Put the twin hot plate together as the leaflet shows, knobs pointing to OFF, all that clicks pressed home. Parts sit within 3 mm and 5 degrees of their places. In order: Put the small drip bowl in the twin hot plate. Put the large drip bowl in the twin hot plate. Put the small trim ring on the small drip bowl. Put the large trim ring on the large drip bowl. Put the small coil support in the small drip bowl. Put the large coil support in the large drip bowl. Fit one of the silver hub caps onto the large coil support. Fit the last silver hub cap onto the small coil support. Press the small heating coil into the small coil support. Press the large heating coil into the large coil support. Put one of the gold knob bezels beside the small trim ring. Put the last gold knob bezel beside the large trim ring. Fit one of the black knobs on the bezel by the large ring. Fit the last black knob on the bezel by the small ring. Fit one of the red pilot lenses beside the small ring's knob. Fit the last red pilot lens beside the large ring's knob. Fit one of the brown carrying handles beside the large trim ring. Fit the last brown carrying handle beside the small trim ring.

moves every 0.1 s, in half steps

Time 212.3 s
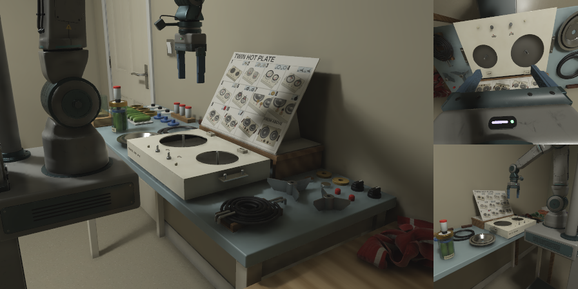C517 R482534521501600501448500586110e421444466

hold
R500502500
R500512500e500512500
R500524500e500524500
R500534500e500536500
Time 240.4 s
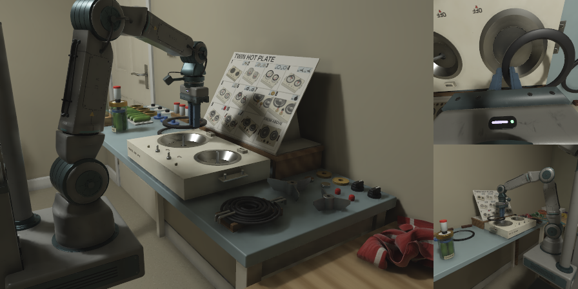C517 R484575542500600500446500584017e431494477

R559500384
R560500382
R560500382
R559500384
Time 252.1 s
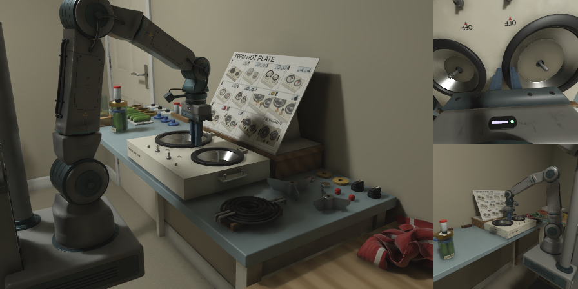C517 R485585528500600499446500584016e427492472

R500500500500500500508
hold
hold
hold
hold
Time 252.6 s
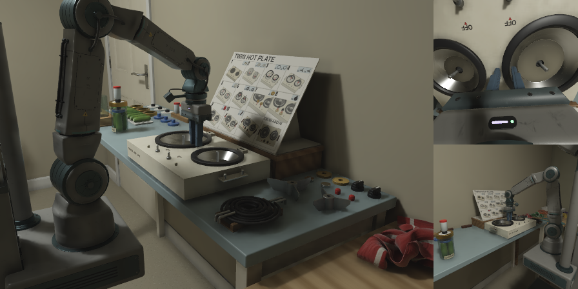C517 R485585528500600499446500584024e427492472

R501488498
R504476497
R521472484500496500500
R543474468499490502500
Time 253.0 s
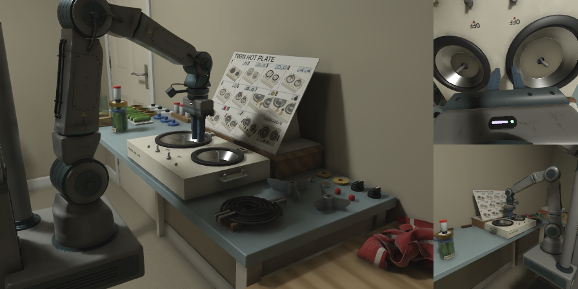C517 R488581525500600499444500583024e426492471

R568480449500484500500
R585488435500478500500
R596494427500470500500
R599498426500466500500
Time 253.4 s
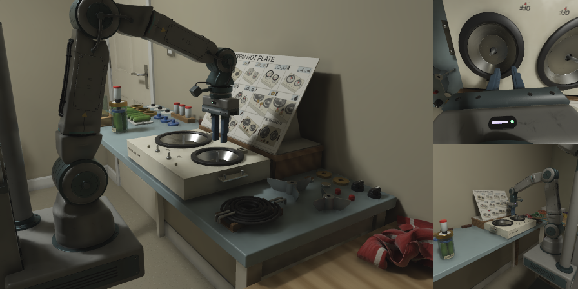C517 R506578511499600499430500571024e432493471

R599500426500464500500
R599500426500462500500
R599500426501460498500
R597500425501458498500
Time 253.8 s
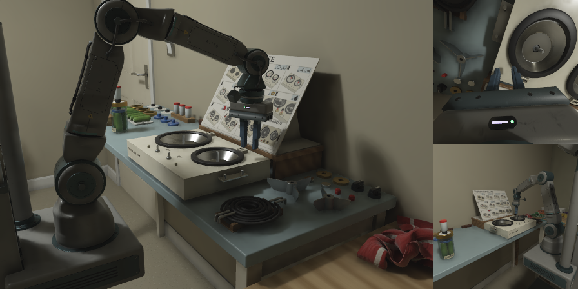C517 R527578495500600500413500549024e443496472

R599500426500458500500
R598502428500458500500
R598502428502460501500
R599504426503462499500
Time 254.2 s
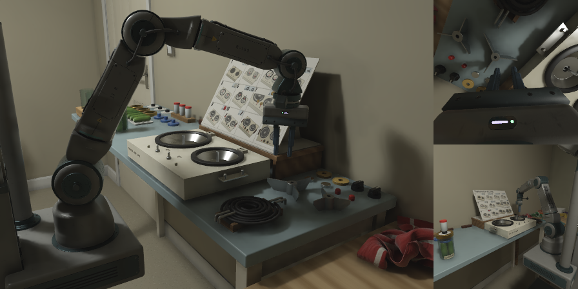C517 R547578479499600500402499520024e460502471

R599512426501464498500
R595522429501468498500
R579540439500474500500
R561554454500482500500
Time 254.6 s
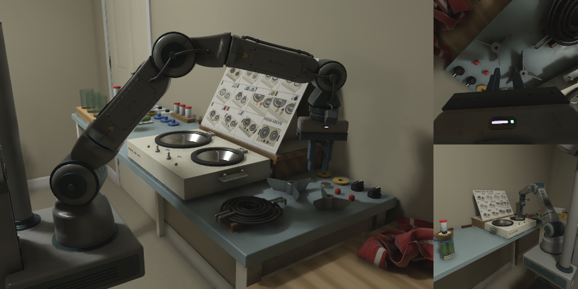C517 R566584464499600500400499499024e478514465

R535552475499488497500
R513540491499494497500
R501522498
R500508500
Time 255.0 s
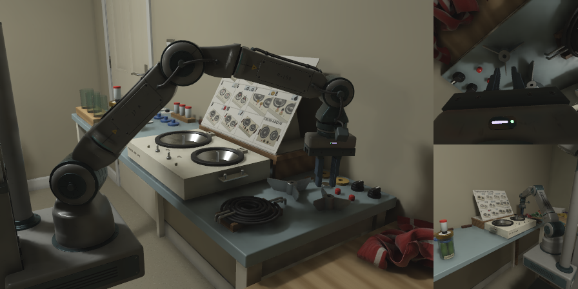C517 R569592462500600500400500495024e482518464

hold
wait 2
R501512498500500500494
R502524496
R500528496
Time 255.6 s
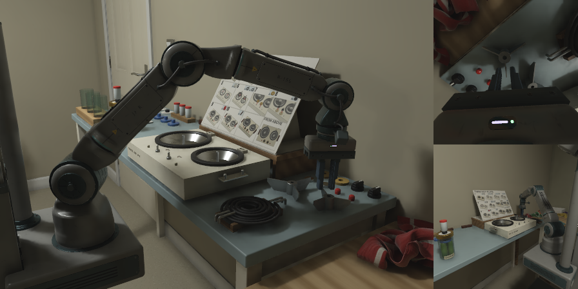C517 R569594462500600500400500495018e483518464

R499522497
R500516500
R500512500
R500506500
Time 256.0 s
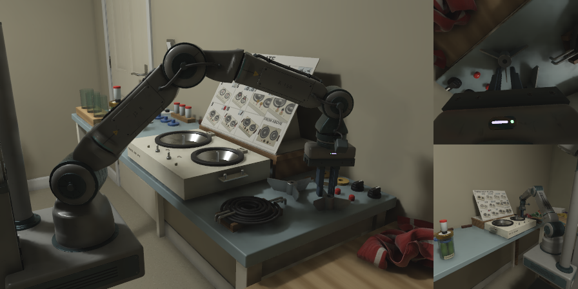C517 R569598462500600500400500495018e484519464

hold
hold
R500500500500500500482
hold
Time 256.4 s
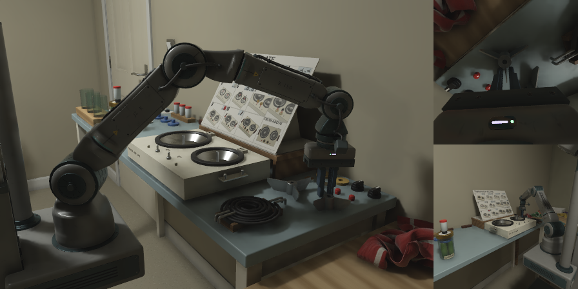C517 R569598462500600500400500495002e484519464

hold
hold
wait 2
R500486500
R500470500
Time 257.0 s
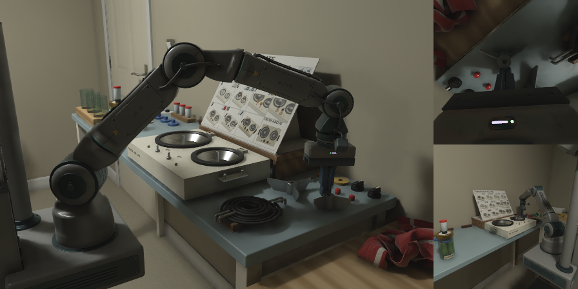C517 R569596462500600500400500495001e484519464

R496446503500506500500
R489430508500514500500
R469416523500524500500
R447414536500534500500
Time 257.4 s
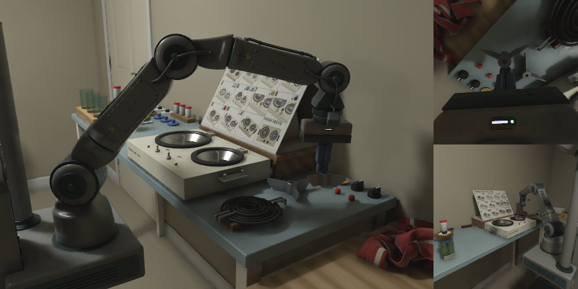C517 R565581465500600500400500508001e479515465

R423430552500542500500
R409454562500548500500
R402478568499550502500
R399492569499552502500
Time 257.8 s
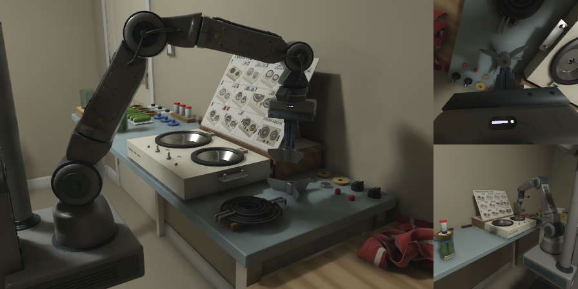C517 R545573478500600500409500542001e461503470

R399498569499552502500
R398498568500552500500
R398498568500550500500
R399500569499546502500
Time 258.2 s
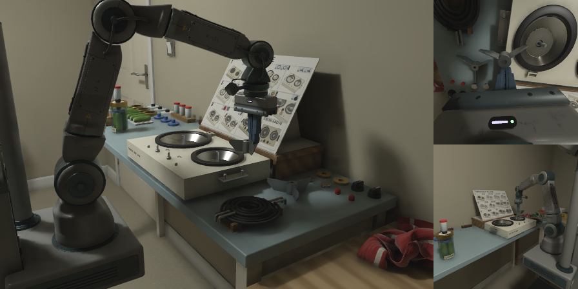C517 R524573493501600500431500572001e443496471

R407502563499536502500
R419504556500528500500
R440506540500518500500
R463510526499508502500
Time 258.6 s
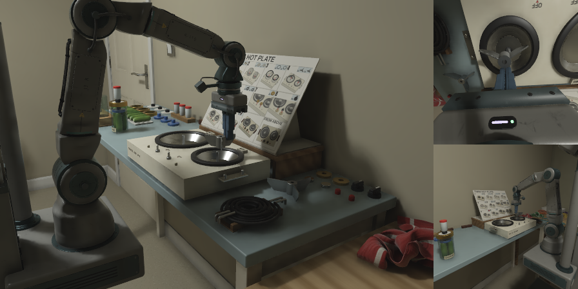C517 R508574504501600500445500583001e432493469

R482508514
hold
hold
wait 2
R501500498500502500500
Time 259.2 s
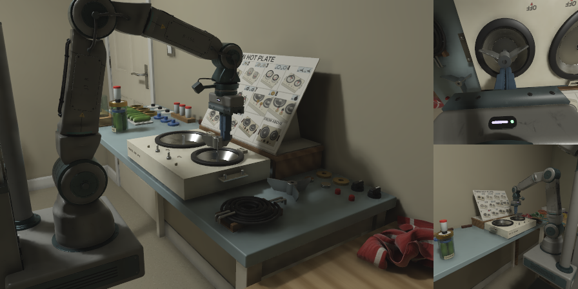C517 R507575505500600500445500584001e431493469

hold
R500500500
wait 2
R500502500
R500506500501500498500
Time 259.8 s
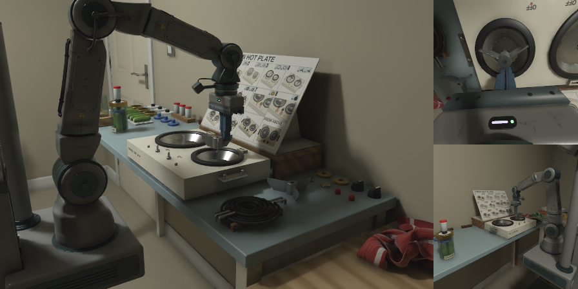C517 R507575505500600500446500584001e431493469

R500510500501502498500
R500508500
R500508500
R500508500
